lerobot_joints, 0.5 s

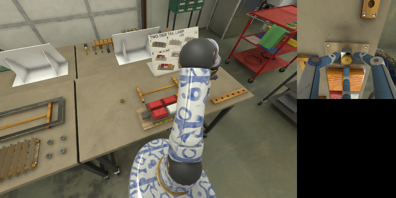R joints 15 37 -34 98 25 53 142, 430 -307 922, 0 0 -100, -93 36 0, 42, tips 0 -29 147, 25 15 147, -25 14 147. Torso joints 530. Base. Camera 12 131 1547, 59 -16 -79, -26 -97 0
{"j1.pos": 15.1, "j2.pos": 36.6, "j3.pos": -33.6, "j4.pos": 98.2, "j5.pos": 24.7, "j6.pos": 52.6, "j7.pos": 142.2, "grip.pos": 30, "thumb_x.pos": 0.0, "thumb_y.pos": -29.1, "thumb_z.pos": 147.0, "index_x.pos": 25.1, "index_y.pos": 14.7, "index_z.pos": 146.9, "middle_x.pos": -25.1, "middle_y.pos": 14.2, "middle_z.pos": 146.5, "t1.pos": 530.2, "forward.pos": 0.0, "left.pos": 0.0, "turn_left.pos": 0.0}

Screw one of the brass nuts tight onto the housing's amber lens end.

{"j1.pos": 15.2, "j2.pos": 36.8, "j3.pos": -33.5, "j4.pos": 98.4, "j5.pos": 24.9, "j6.pos": 52.3, "j7.pos": 142.1, "grip.pos": 11, "thumb_x.pos": 0.0, "thumb_y.pos": -15.0, "thumb_z.pos": 141.9, "index_x.pos": 9.0, "index_y.pos": 4.9, "index_z.pos": 139.8, "middle_x.pos": -9.3, "middle_y.pos": 5.9, "middle_z.pos": 139.6, "t1.pos": 530.2, "forward.pos": 0.0, "left.pos": 0.0, "turn_left.pos": 0.0}
